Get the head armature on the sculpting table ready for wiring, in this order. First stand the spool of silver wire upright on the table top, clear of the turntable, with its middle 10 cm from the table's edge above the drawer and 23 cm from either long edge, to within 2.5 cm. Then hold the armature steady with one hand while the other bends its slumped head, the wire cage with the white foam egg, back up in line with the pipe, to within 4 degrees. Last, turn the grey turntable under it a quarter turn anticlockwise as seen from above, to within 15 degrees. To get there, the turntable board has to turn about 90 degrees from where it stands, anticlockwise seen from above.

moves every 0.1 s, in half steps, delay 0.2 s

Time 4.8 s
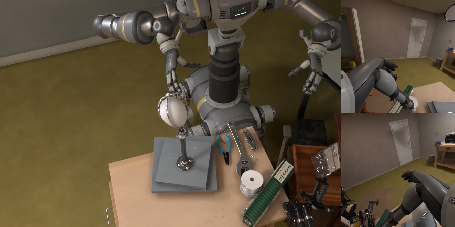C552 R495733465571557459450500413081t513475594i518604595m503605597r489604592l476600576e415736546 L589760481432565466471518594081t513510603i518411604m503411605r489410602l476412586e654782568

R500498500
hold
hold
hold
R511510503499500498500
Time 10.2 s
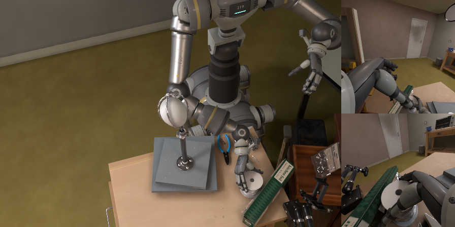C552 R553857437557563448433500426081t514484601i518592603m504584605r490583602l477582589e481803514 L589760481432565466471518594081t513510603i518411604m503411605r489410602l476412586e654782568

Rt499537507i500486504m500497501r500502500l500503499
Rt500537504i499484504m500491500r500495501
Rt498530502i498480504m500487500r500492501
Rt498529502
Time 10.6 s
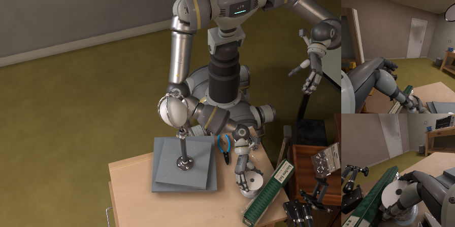C552 R554856437557563448433500426081t515494605i519591603m503586605r489585602l477581590e481803514 L589760482432565466471518594081t513510603i518411604m503411605r489410602l476412586e654782568

R497502499i498480504r501492501
R497494502r501492501l500499500
R495484503
R493466504
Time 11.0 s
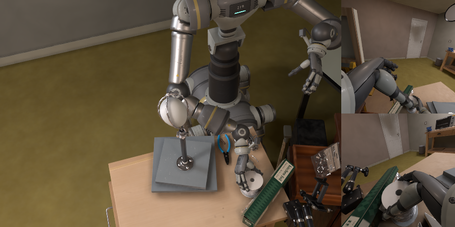C552 R553856437557563448433500426081t515493604i519588604m503584605r489583602l476583589e480803515 L589760481432565466471518594081t513510603i518411604m503411605r489410602l476412586e654782568

R493454507
R493460507e474484492
R494472506i498484503m502489500r502493501
R497484502
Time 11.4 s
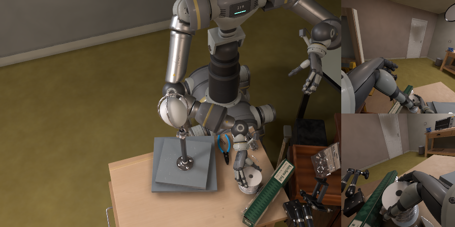C552 R552849438557563448433500426080t513493604i519587605m502583605r488583602l476582589e476802514 L589760481432565466471518594081t513510603i518411604m503411605r489410602l476412586e654782568

hold
hold
hold
R495494508500492500500
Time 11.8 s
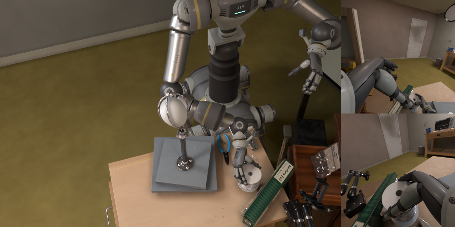C552 R551847439557563448433500426080t513492604i519588605m503583605r489583602l476582589e474801513 L589760481432565466471518594081t513510603i518411604m503411605r489410602l476412586e654782568

R491488520501484502500
R486482530503478501500t501530502i497484503
R480478540506472501500
R471470551506468501500
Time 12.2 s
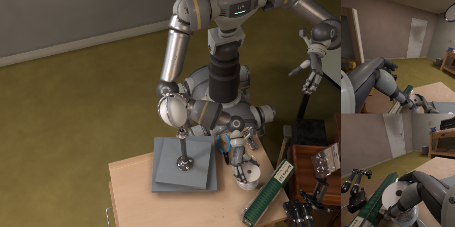C552 R550845442561564453439500421080t513492604i518588605m503583605r489583602l476582589e470800514 L589760481432565466471518594081t513510603i518411604m503411605r489410602l476412586e654782568

R462462564504464502500e412448510
R454456573505464504500e407436513
R448452575507468503500e409430521
R443450575507472503500e414426528
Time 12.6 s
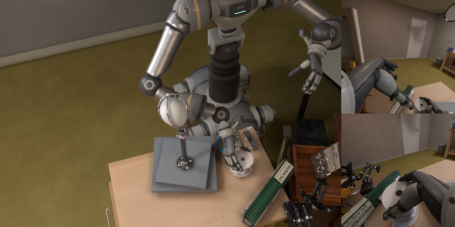C552 R543838454569566471460502408080t513493604i518588604m503583605r489583602l476582589e454792516 L589760481432565466471518594081t513510603i518411604m503411605r489410602l476412586e654782568

R438448574505476504500t502529503i497483504e418420534
R434450572503478505500e424416540
R432450568502482503500e430412546
R427450564504486502500
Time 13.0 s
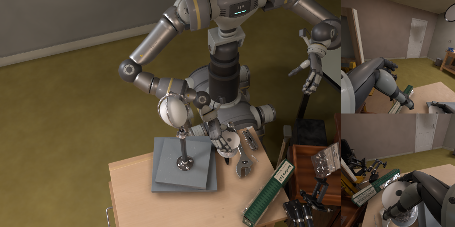C552 R531828471571569488479505402081t514493604i518588604m503583606r489583602l476582589e435776522 L589760481432565466471518594081t513510603i518411604m503411605r489410602l476412586e654782568

R424448559504490502500t500529503m502491500
R418448551502494503500
R412452545503498505500
R409454535502502503500
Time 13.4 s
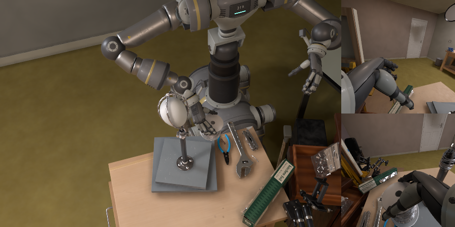C552 R514817485570571496488507401080t514492604i518587605m503582606r489582603l476582589e420755533 L589760481432565466471518594081t513510603i518411604m503411605r489410602l476412586e654782568

R404458524502506503500t499529503
R398464507502510503500
R397470489501514502500e496446580
R398478469501518502500e496474566
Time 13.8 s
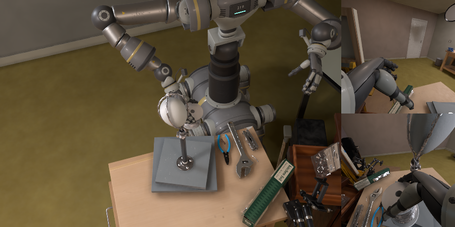C552 R494807492568573496485508401080t514492604i518587605m503582606r489582603l476582589e414730549 L589760481432565466471518594081t513510603i518411604m503411605r489410602l476412586e654782568

R403486454501522502500
R409494444500524500500
R415500435498526501500t498529503r503494501
R420504427498526501500
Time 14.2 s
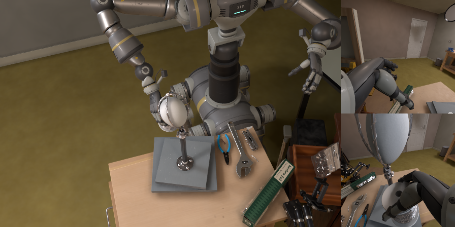C552 R472804484566574486471509405080t514492604i518587605m503582606r489582603l476582589e414722562 L589760481432565466471518594081t513510603i518411604m503411605r489410602l476412586e654782568

R425508424500528500500
R430514421500528500500
R435516418497528499500
R438518416496528500500
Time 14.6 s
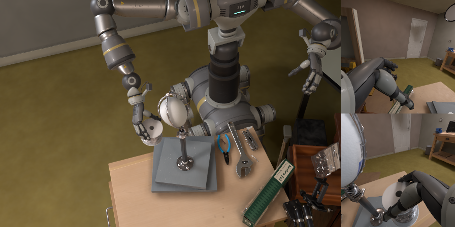C552 R453806465562573471450508414080t512492604i518587605m503583606r489583603l476582589e414725556 L589760481432565466471518594081t513510603i518411604m503411605r489410602l476412586e654782568

R442522414496528500500
R446526413497528499500t501528503m502490500r502495501
R451530413497528499500
R455536412496530500500
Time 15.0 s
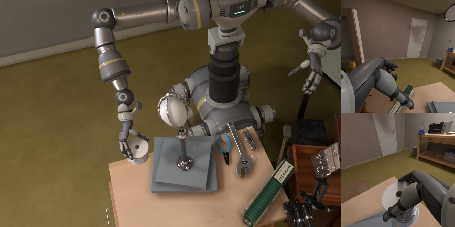C552 R441810448556572459435507424080t512492604i518587605m503583606r489583603l476582589e414732548 L589760481432565466471518594081t513510603i518411604m503411605r489410602l476412586e654782568

R462544415493530500500
R477556425490526499500
R493570439488522500500
R514584466488516500500t502528503i496485503r502496500
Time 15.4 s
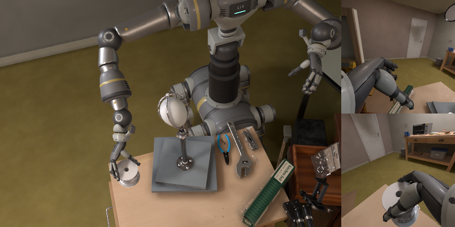C552 R431819429546569445421505439080t512492604i518587605m503582606r489583603l476582589e418748536 L589760481432565466471518594081t513510603i518411604m503411605r489410602l476412586e654782568

R531594493488508500500e534598491
R534594509490502499500e532604511
R524588516493500500500e536600520
R514568510e535584518
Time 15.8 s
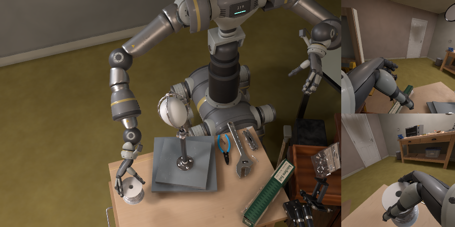C552 R435839423541564435415501447080t513492604i517587605m503582606r489582603l476582589e426767529 L589760481432565466471518594081t513510603i518411604m503411605r489410602l476412586e654782568

R508554505t501521503i498488503m502493500r501496500l500499501
R503540501t500507502i499496501m501498500r500499500l500501500
R502526499t500499500i500501500m500501500r500501500
R498512501
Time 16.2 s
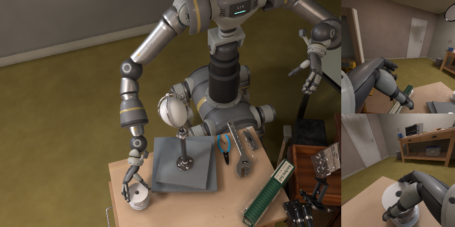C552 R437854424542563434415500447081t513491604i517587605m503582606r489582603l476582589e433786533 L589760481432565466471518594081t513510603i518411604m503411605r489410602l476412586e654782568

Ri500501499m500501500r500502500l500501500
Rt500501500i500501499m500501500r500502500l500501499
Rt500499500i499503498m500503500r500504500l500503498
Rt499497498i499508496m500509498r500508498l500505497
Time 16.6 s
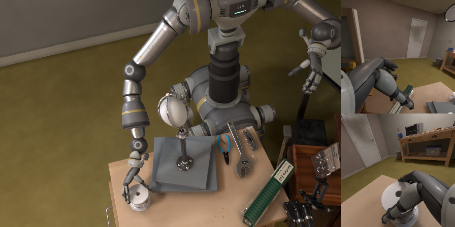C552 R437856424541562434415499447081t514488603i518588604m503583606r489584603l476583589e436789533 L589760481432565466471518594081t513510603i518411604m503411605r489410602l476412586e654782568

Rt499493495i499512492m500512495r500512495l500507496 Lt509494502i500496498m500498500
Rt498493495i500514490m500511495l500507496 Lt536473499i501487494m500491498r500496499l499499499
Rt500496498i500508494r501506497l500507495 Lt550447486i503476485m500478494r499490496l497495497
Rt501500500i501501500m501503499l500506496 Lt539428469i504474481m500471487r497477487l493489491
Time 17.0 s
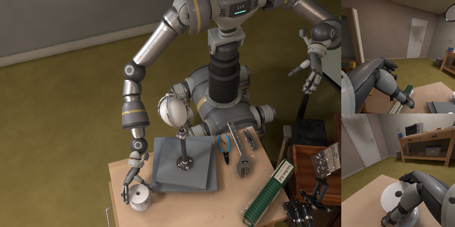C552 R437856425541563434415500447081t513483600i517596601m503593603r489594600l476589585e436789533 L589760481432565466471518594081t518508604i518410604m503409605r489410602l476412586e654782568

Rt501501501i500497503 Lt502426460i504480483m500476487r496474483l492488489
Ri500496503 Lt486451471m500484489r497481486l493489489
Lt486477486i501496496m500493494r499493494l496495494
Lt492494498i498503503m501500500
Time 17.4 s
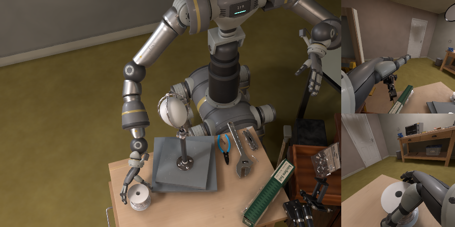C552 R437856425541563434415500447081t513481599i518599599m503598601r490597598l476594581e436789533 L589760481432565466471518594035t562429572i522384587m503379593r486384588l470403579e654782568

Lt496507505i493527519m500525513r500513510l499501501
Lt491519510i492555523m500568508r502550516l503526512
Lt483531507i495564516m501580480r505578492l510557501
Lt474538498i498549504m502560461r506569465l513563477
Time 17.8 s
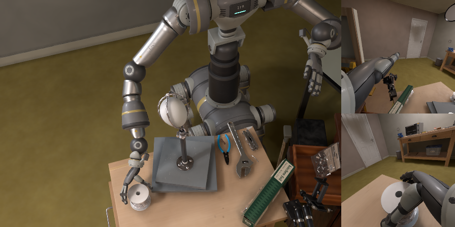C552 R437856425541563434415500447081t513481599i517597600m504598601r490597598l476595581e436789533 L589760481432565466471518594014t548419569i518396596m503389599r486388591l467402577e654782568

Lt478529494m502525465r505536456l508541464
Lt485518494l505512473
Lt493508498i500503499m500501495l503500488
Lt497502498i500503499m500500498r500500497l501499495
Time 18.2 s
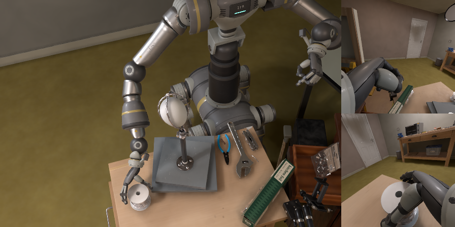C552 R437856425541563434415500447081t513481599i517597600m504598601r490597598l476595581e436789533 L589760481432565466471518594000t523458570i514453606m505463566r492466561l480468558e654782568

R497490507e491500512 L488494500t498502499i501505499
R492478517e478492525 L472488503499502498500
R480462529e464476537 L448478507497504495500
R475450536t500501501i500498501m500498501r500499501l500496503e456464543 L427470508497504492500
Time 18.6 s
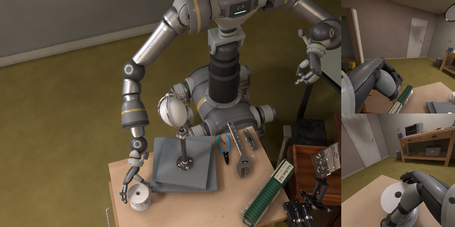C552 R437855426541563434415500447081t513481599i517597600m504598601r490597598l476595581e435789534 L587759481432565466471518594000t518462567i514458605m505463563r492466556l481467550e653782567

R484456531501500502500t500505502i500495503m500494503r500495503l500491506e463466532 L414464509495504491500
R499474517503498505500t500506503i500495503m500494503l500491506e477474516 L405466510493504493500
R519488512506496513500i500495503m500494503r500494503 L401470507490504492500
R539496514508492521500i500494503m500495502r500494502l500497502 L399472508488506491500
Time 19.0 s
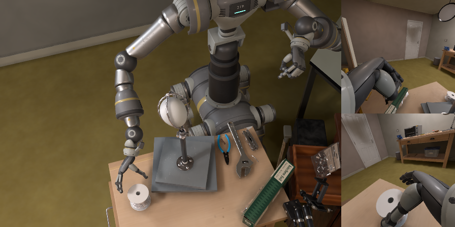C552 R433846432541564434415499447081t513484600i517595601m504594603r490595600l477588586e427783542 L571753483435568466475523594000t518463567i515460605m505463563r492466556l481467550e647780555

R554500537505488527500t500504502i500494502m500495501r500495501l500496502 L398474509486506492500
R564500562497486530500i500495502m500495500r500495500l500496502 L398478507484506493500
R566500577495486529500t500505502i500497501m500495500r500495500l500496502e484494536 L398482507484508493500
R568500580494486528500t500505501i500496500m500495500r500495500l500496502e487492532 L397484505483508492500e429478450
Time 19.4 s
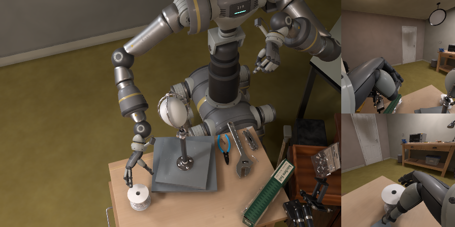C552 R442845439533572440421487441081t513488603i517587605m504588605r490588602l477582589e425779543 L548747485437568462481533592000t517463567i515460605m505463563r492466556l481467550e633777539

R573498580494486528500i500495500m500495500r500495500l500496502e494502528 L396486503480510491500e430476456
R576498578495488529500t499503501i500495500m500495500r500495500l500496501e500512526 L396488503479512489500
R575502571496492528500t500505500i500495500m500495500r500495500l500495501e508524521 L398492502479516489500
R570508560498494527500t500506500i500495500m500495500r500495500l500495500e516536518 L397492498478518488500
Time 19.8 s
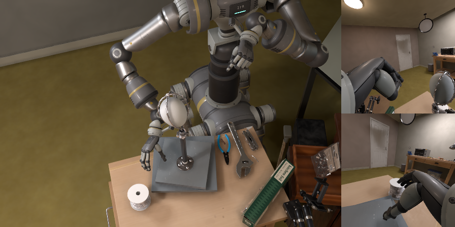C552 R457845456523576439432468434076t513494604i517582605m504582605r490582602l477577591e422779551 L526743486439567457490547588000t517463567i515460605m505463563r492466556l481467550e617773527

R551520541501494521500i500495500m500495500r499495500l500498499 L399494497477520486500e453454473
R527528521500496512500t500504500i501495500m500495500r499495500 L401498496477522486500e472422470
R511522507t500505500i501495500m500495500r500495500 L408500491479524485500e480408475
Rt500506500i500495500m500495500r500495500l499498499 L415502489481526484500e474410481
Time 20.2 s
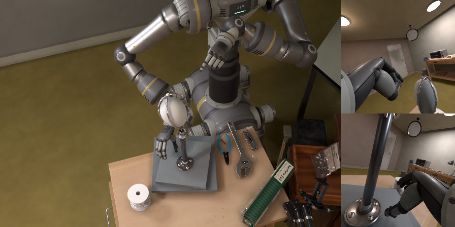C552 R470847468512578439442456432064t513500604i517576605m504576605r490575602l477569593e425785555 L503742485440565454507561579000t517463567i515460605m505463563r492466556l481467550e603766521

Ri500495500m500495500r500495500l500495500 L422506487482526483500e468424487
Rt500505500i500495500m500495500r500495500l500494500 L428512486486524481500e460454492
Rt500505500i500495500m500495500r500495500l500494500 L431514484486522478500e455468495
Rt500505500i500495500m500495500r500495500l500494500 L436518483487522475500e453464496
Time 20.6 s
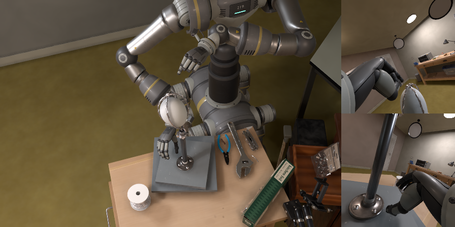C552 R471850468511578439443455432052t513505604i518570605m504570605r489569602l477567591e426788556 L484743483440567456530569566000t517463567i515460605m505463563r492466556l481467550e597747516

Rt500505500i500495500m500495500r500495500l500495500 L441522480490522473500e455454500
Rt500505500i500495500m500495500r500495500l500495500 L444526478492520472500e450446503
Rt500505500i500495500m500495500r500495500l500495500 L452530480495516473500e448444507
Rt500505500i500495500m499495500r500495500l500495500 L460532480499514472500
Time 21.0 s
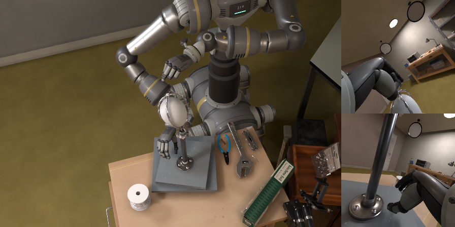C552 R471850468511578439443455432038t513512604i518563605m504563605r489563602l477559591e426788556 L469749478448576460556565552000t517463567i515460605m505463563r492466556l481467550e584736516

Rt500505500i500495500m499495500r500495500l500495500 L471524483501510478500
Rt500505500i500495500m500495500r500495500l500495500 L481516488500506486500
Rt500505500i500495500m500495500r500495500l500495500 L491510494502502492500
Rt500505500i500495500m500495500r500495500l500495500 L499502498501500497500
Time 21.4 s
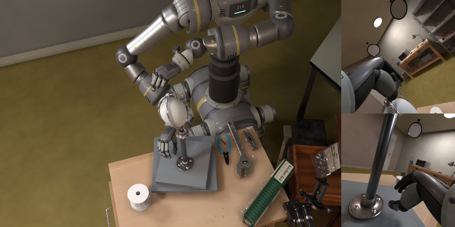C552 R471850468512578439443455432028t513517604i518558605m503557605r489557602l477554592e426788556 L463754475458583463569556547000t517463567i515460605m505463563r492466556l481467550e576728518

Rt500505500i500495500m500495500r500495500l500495500
Rt500505500i500495500m500495500r500495500l500495500
Rt499505500i500496500m500495500r500495500 L500500500
Rt504505500i500502501m500498500l500497500
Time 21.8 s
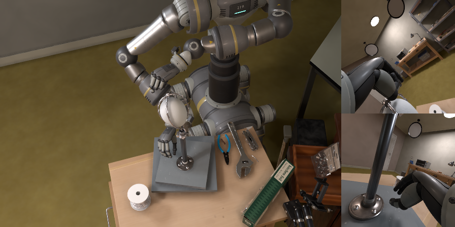C552 R471850468512578439443455432017t513522605i518552605m503551605r489551602l477548592e426788556 L463755475460584463570554546000t517463567i515460605m505463563r492466556l481467550e574726518

Rt523514497i502524502m500510503r499505502l500499500
Rt539528486i503550493m499540504r498527504l496508502
Rt538540473i504558482m500566491r497549498l488530499
Rt517546464i503545477m501562482r497559484l489549487
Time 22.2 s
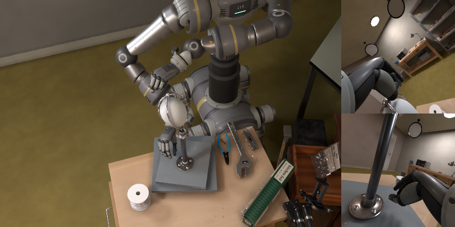C552 R471850468512578439443455432014t526532604i519563608m503554607r489551603l476545592e426788556 L463755474459584463570554546000t517463567i515460605m505463563r492466556l481467550e574726518

Rt496538469m501539481r498544480l492546480
Rt490522482m501516488l499525486
Rt496508493i500497502m500506494r500509493l501507495
Rt501495505i498460515m500478512r501495504l502500500
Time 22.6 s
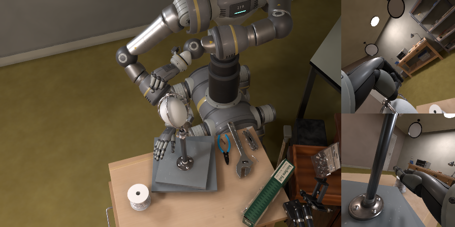C552 R471850468512578439443455432025t553581567i522616586m503622593r485613590l464594580e426788556 L462755475459584463570554546000t517463567i515460605m505463563r492466556l481467550e574726518

Rt498485514i496426499m500431510r503452515l503482509
Rt488477519i495428468m501412477r506418492l511446503
Rt481477515i496457457m501435453r505426458l515436475
Rt482485508m501474457r504462448l511454462
